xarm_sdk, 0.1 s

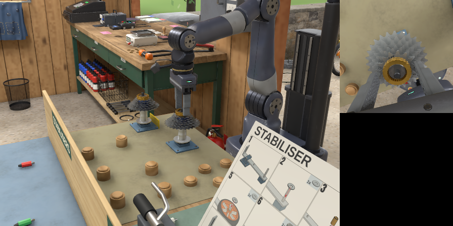R 441 47 1016, -1 0 -100, -13 -99 0, 58. Base. Camera 987 1044 1457, -42 -83 -37, -89 45 -1
arm.set_servo_cartesian([440.6, 47.3, 1016.5, 179.8, 0.4, -7.6])
arm.set_gripper_position(446)
base.move(0.0, 0.0, 0.0)

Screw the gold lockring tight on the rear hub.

arm.set_servo_cartesian([440.3, 45.9, 1013.1, 179.8, 0.4, -7.6])
arm.set_gripper_position(191)
